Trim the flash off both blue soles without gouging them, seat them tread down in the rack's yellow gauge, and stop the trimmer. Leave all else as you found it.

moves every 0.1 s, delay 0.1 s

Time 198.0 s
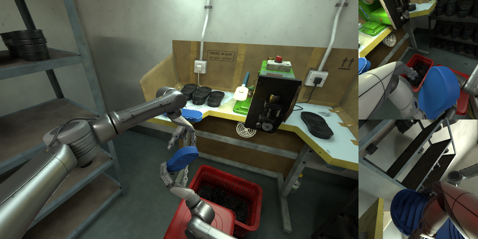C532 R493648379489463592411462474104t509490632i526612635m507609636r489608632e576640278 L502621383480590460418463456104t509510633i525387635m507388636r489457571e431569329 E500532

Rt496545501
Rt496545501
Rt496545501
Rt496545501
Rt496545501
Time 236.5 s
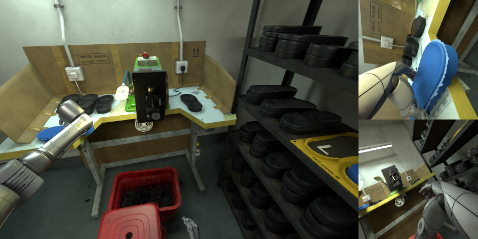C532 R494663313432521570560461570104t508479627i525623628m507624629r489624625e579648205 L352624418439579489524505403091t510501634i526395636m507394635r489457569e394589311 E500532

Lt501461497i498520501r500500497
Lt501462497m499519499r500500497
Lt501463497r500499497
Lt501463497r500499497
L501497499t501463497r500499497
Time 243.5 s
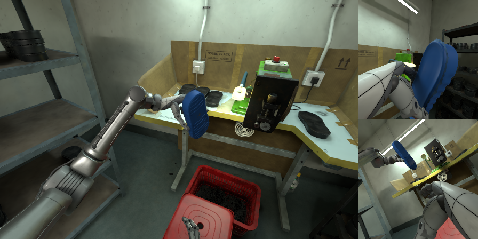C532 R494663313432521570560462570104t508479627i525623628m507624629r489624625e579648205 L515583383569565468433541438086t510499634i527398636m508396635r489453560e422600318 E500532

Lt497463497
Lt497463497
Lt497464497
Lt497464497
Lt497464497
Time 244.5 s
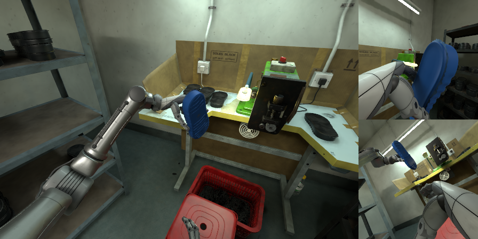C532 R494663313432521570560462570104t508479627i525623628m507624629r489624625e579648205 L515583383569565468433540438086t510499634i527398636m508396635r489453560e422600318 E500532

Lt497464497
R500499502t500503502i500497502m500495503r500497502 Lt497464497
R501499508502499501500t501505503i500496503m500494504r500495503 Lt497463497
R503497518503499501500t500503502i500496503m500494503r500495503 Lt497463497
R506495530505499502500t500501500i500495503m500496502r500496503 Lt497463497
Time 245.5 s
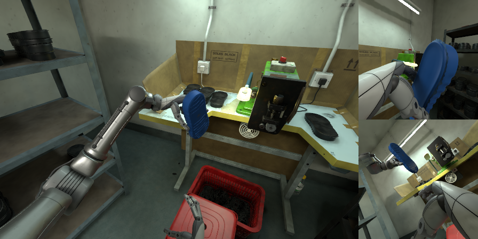C532 R498655335429508569560457567104t508484630i525615633m507616634r489617629e581650224 L515583383569565468433540438086t510499634i527398636m508396635r489453560e422600317 E500532

R516455536506501504500t500498500i500503498m500502499 Lt497464497
R517451531505501505500i500501499 Lt497464497
R518448526505501505500 Lt497464497
R519446522504501504500t500499500e512495526 Lt497464497
R519445518504501504500e517492529 Lt497464497
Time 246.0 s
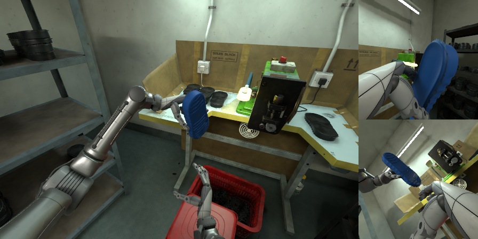C532 R506631354429495570565455562104t508486631i525616633m506616633r489617629e584650238 L515583383569565468433540438086t510499634i527398636m508396635r489453560e422600317 E500532

R519443515503501505500 Lt497464497
R519442512503501505500 Lt497464497
R520442509503500504500 Lt497464497
R520442506502500504500 Lt497464497
R521442503502500504500 Lt497464497
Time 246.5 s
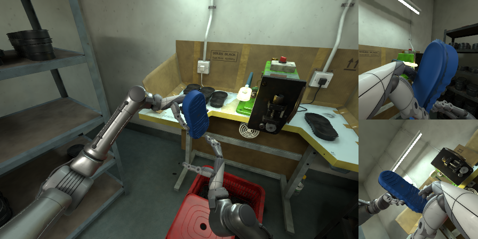C532 R516602362431486571569457559104t508486631i525616633m506616633r489617629e595643253 L515583383569565468433540438086t510499634i527398636m508396635r489453560e422600317 E500532

R520441501502499504500 Lt497464497
R514448503502499503500 Lt497464497
R504460508501499502500 Lt497464497
R495474511 Lt497464497
R491487511500500501500 Lt497464497
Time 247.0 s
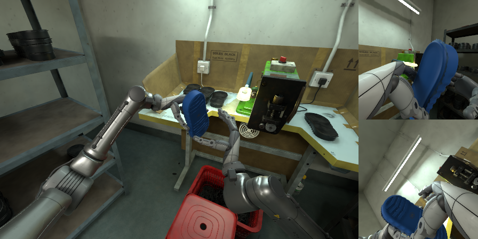C532 R524575365431480570570460559104t508486631i525616633m506616633r489617629e607631270 L515583383569565468433540438086t510499634i527398636m508396635r489453560e422600317 E500532

R492495507 Lt497464497
Lt497464497
Lt497464497
R499499499 Lt497464497
Lt497464497
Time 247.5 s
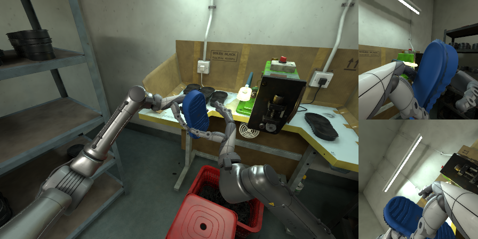C532 R522572368431480570571461559104t508486631i525616633m506616633r489617629e605630275 L515583383569565468433540438086t510499634i527398636m508396635r489453560e422600317 E500532

Lt497464497
Lt497464497
Lt497464497
Lt497464497
Lt496464497
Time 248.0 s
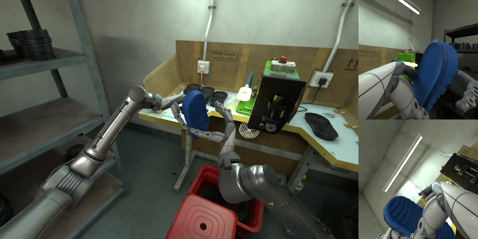C532 R521572368431480570571461559104t508486631i525616633m506616633r489617629e604630275 L515583383569565468433540438086t510499634i527398636m508396635r489453560e422600317 E500532

Lt496464497
Lt496464497
Lt496464497
Lt496464497
Lt496464497
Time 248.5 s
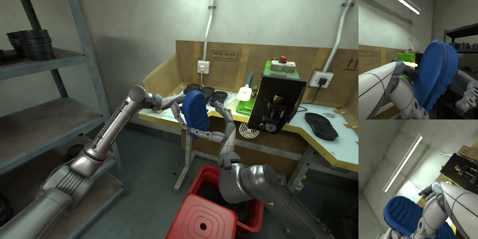C532 R521572368431480570571461559104t508486631i525616633m506616633r489617629e604630275 L515583383569565468433540438086t510499634i527398636m508396635r489453560e422600317 E500532

Lt496464497
Lt496464497
Lt496464497
Lt496464497i499519501
R499498500 Lt496464497
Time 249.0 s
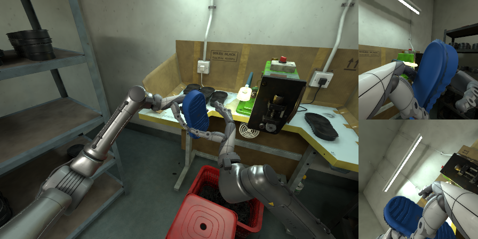C532 R521572368431480570571461559104t508486631i525616633m506616633r489617629e604630275 L515583383569565468433540438086t510499634i527398636m508396635r489453560e422600317 E500532

R497498501 Lt496464497
R495498503 Lt496464497
R493497506501500500500 Lt496464497
R491496507 Lt496464497
R490496508 Lt496464497
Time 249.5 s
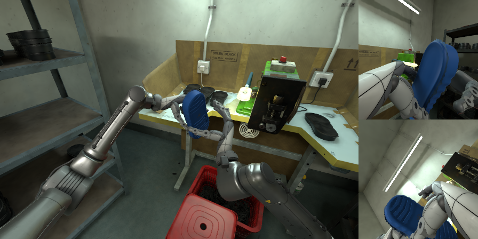C532 R520571370431479569571461559104t508486631i525616633m506616633r489617629e603630277 L515583383569565468433540438086t510499634i527398636m508396635r489453560e422600317 E500532

R490496508e489500510 Lt496464497
R490496508e489500509 Lt497464497
R492497507501500499500e491499508 Lt497464497
R493497505e494499507 Lt497464497
R496498502e496499505 Lt497464497
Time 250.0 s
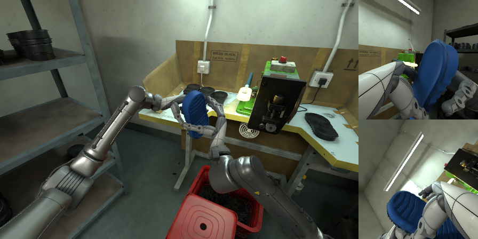C532 R515570374431479569571460558104t508486631i525616633m506616633r489617629e597630282 L515583383569565468433540438086t510499634i527398636m508397635r489453560e422600317 E500532

Re498499502 Lt497464497
Lt497464497
Lt497464497
Lt497464497
Lt497464497
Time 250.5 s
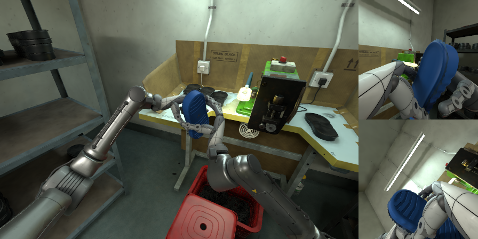C532 R514570375431479569570459558104t508486631i525616633m506616633r489617629e597629283 L515583383569565468433540438086t510499634i527398636m508397635r489453560e422600317 E500532

Lt497464497
Lt497464497
R499499499 Lt497464497
Lt497464497
Lt497464497
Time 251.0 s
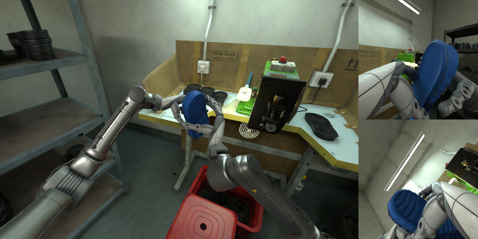C532 R514570375431479569570460558104t508486631i525616633m506616633r489617629e597630283 L515583383569565468433540438086t510499634i527398636m508397635r489453560e422600317 E500532

Lt497464497
Lt497464497
Rt500503501i500498501m500498501r500498501 Lt497464497
Rt501506502i500496502m500496502r500496502 Lt497464497
Ri500496502m500496502r500496502 Lt497464497
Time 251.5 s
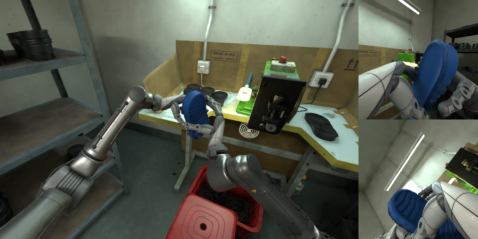C532 R514570375431479569570460558104t508487631i525615633m506616633r489616630e596630283 L515583383569565468433540438086t510499634i527398636m508397635r489453560e422600317 E500532

Ri500496501m500496501r500496501 Lt497464497
Ri500497501m500496501r500495500 Lt497464497i498519501
Ri500496500m500495500r500495500 Lt497464497
Rt499496499i500494500m500495500r500495500 Lt497464497
Rm500495500r500495500 Lt497464497
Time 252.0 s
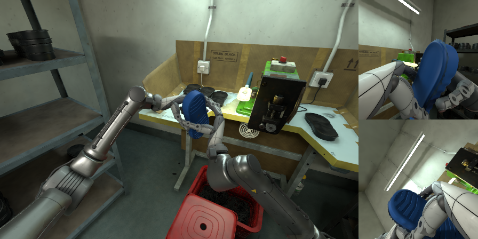C532 R514570375431479569570460558101t509492633i525609635m506609635r489609631e596630283 L515583383569565468433540438086t510500634i527398636m508397635r489453560e422600317 E500532

Ri500495500m500495500r500495500 Lt497464497
Ri500494500m500495500r500495500 Lt497464497
Ri500494500m500495500r500495500 Lt497464498m499517500
Ri500494500m500495500r500495500 Lt497463498
Ri501500500m500495500r500495500 Lt497463498i498518501
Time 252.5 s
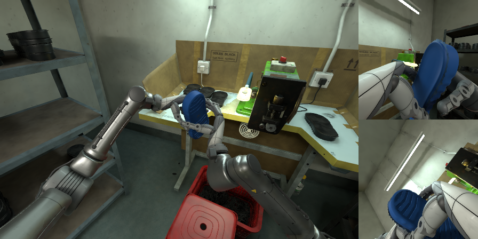C532 R514570375431479569570460558097t509488632i525600635m506601635r489601631e596630283 L515583383569565468433540438086t510500634i527398636m508397636r489453560e422600317 E500532

Ri500501500m500495500r500495500 Lt497463497
Rt500501500i500498500m501500500r499500500 Lt498462497
Rt500510503i500493501m500498500r500498500 Lt498462497i499516501
Rt500521504i499487501m500495500r500497500 Lt498462497
Rt500531503i499481500m500491499r500495500 Lt498462497
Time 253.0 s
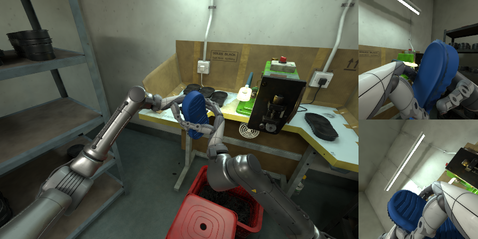C532 R514570375431479569570459558092t509490633i525598635m507598635r489598631e596629283 L515583382569565468433541438086t510501634i527399636m507398636r489453560e422600317 E500532

R499499498t500527501i499482499m500491499r500495500 Lt498462498
Rt499525502i499478499m500488499r500494500 Lt498463498i498517501
Rt499523501i499477498m500487499r500493500 Lt497463497
Rt498524501 Lt497463497
Rt498525501i499479498m500489499 Lt497463497i498515500m499514499
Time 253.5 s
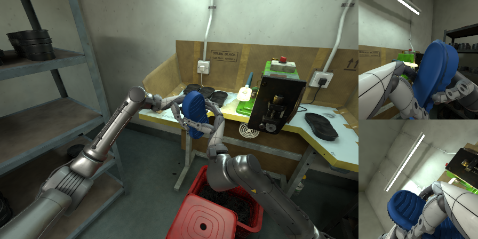C532 R514570375431479569571459558078t510501636i525595636m507595635r489595631e596630283 L515583382569565468433541438083t510499634i527401637m507399636r489453560e422600317 E500532

Rt498525501r500494500 Lt497463497
Rt498525501 Lt497463497
Rt498525501 Lt497463497
Rt498525501 Lt498476500i499509501m500508500
Rt498525501 Lt499494500i500502500m500502500
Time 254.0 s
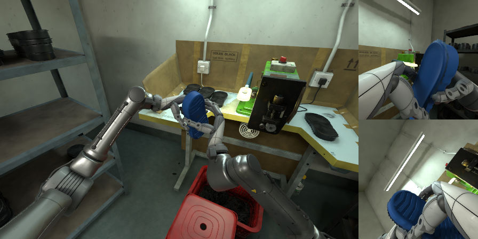C532 R514570375431479569571460558077t510501636i525594635m507594635r489594631e596630283 L515583382569565468433541438082t510499634i526401636m507400636r489453560e422600317 E500532

Rt498525501 Lt500501500i500499500m500499500
Rt497525501 L500499499
Rt498526501i499481499m500491499 Lt500499500i500499500m500499500
Rt498527501r500495500 Li500499500m500499500
Rt498527501 Lt500500501i500496500m500496500
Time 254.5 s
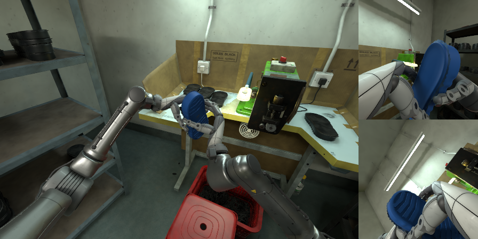C532 R514570375431479569571460558079t510499635i525594635m507594635r489595631e596630283 L515583382569565468433541438089t510504633i526400636m507399636r489453560e422600317 E500532

Rt498527502 Lt499504501i500492500m500490500r500502504
Rt498527502r500495500 Lt499506500i499494500m499490500r500503507
Rt498528502 Lt499505498i499494498m499493499r500503507
Rt498529502 Lt500502499i499496499r500501506
Rt498529502r500496500 Lt500501500r500500504
